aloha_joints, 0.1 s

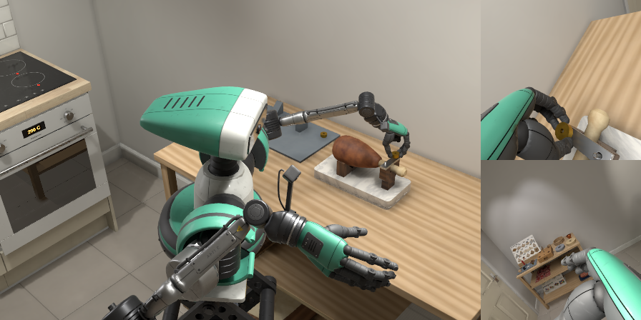R joints 89 123 -33 138 82 -65 119, 346 -398 535, 88 28 -37, 34 -94 8, 96, tips 15 -12 123, 21 106 124, 4 106 125, -13 107 122, -28 104 102. L joints 25 67 -8 96 53 -74 25, 520 486 154, -1 1 -100, -96 -29 1, 17, tips 16 -32 123, 24 -64 125, 5 -64 124, -10 -40 61, -21 -40 55. Torso joints 304. Base. Camera 213 -1267 1325, -10 82 -56, 100 7 -6
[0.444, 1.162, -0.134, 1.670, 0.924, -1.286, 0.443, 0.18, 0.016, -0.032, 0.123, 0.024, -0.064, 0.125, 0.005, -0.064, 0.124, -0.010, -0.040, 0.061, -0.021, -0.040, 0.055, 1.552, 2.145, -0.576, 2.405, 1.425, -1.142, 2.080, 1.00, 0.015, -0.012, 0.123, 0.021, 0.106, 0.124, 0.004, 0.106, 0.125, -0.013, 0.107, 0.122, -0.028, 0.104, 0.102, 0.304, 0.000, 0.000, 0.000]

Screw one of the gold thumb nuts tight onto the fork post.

[0.486, 1.156, -0.114, 1.510, 1.268, -1.231, -0.184, 0.03, 0.017, -0.054, 0.115, 0.022, -0.052, 0.121, 0.006, -0.052, 0.120, -0.010, -0.041, 0.058, -0.021, -0.040, 0.053, 1.550, 2.145, -0.576, 2.405, 1.424, -1.142, 2.081, 1.00, 0.015, -0.012, 0.123, 0.021, 0.106, 0.124, 0.004, 0.106, 0.125, -0.013, 0.107, 0.122, -0.028, 0.104, 0.102, 0.304, 0.000, 0.000, 0.000]
